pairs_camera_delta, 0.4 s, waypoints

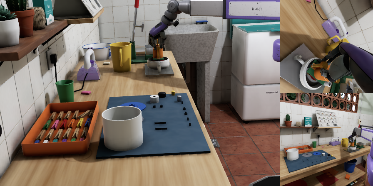R 96 -247 1879, 12 82 56, -99 14 1, 16, tips 14 31 122, 24 63 123, 6 62 123, -8 28 67, -16 30 58. Base. Camera 513, -6 -95 -32

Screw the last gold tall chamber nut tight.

position x=-1 y=+0 z=+1 rotation rx=+3.0 ry=+36.7 rz=+12.6 grip=-14 thumb thumb_x=+0 thumb_y=+1 thumb_z=+0 index index_x=+1 index_y=+0 index_z=+0 middle middle_x=+0 middle_y=+1 middle_z=+0 ring ring_x=+0 ring_y=+0 ring_z=-1 little little_x=+0 little_y=+0 little_z=-1 | base forward=+0 left=+0 turn_left=+0.0
